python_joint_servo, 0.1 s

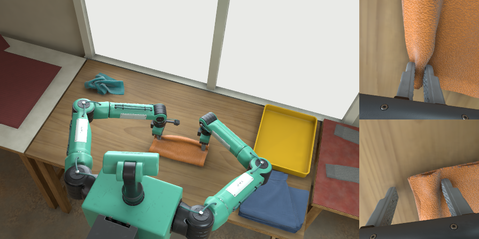R joints 76 28 -90 84 -102 82 -37, 648 -129 21, 1 0 -100, -100 -5 -1, 65. L joints 82 29 -99 91 83 -77 -24, 606 115 21, -1 0 -100, -100 -5 1, 13. Torso joints 607. Base. Camera -481 -323 1780, 56 17 -81, 33 -94 3
right.servo_j([1.334, 0.495, -1.564, 1.462, -1.782, 1.435, -0.638])
right.gripper.move(0.065)
left.servo_j([1.434, 0.511, -1.730, 1.593, 1.446, -1.351, -0.417])
left.gripper.move(0.013)
torso.move(0.607)
base.move(0.000, 0.000, 0.000)

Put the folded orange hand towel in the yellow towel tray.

right.servo_j([1.328, 0.463, -1.560, 1.387, -1.724, 1.475, -0.688])
right.gripper.move(0.064)
left.servo_j([1.429, 0.509, -1.733, 1.589, 1.445, -1.349, -0.419])
left.gripper.move(0.006)
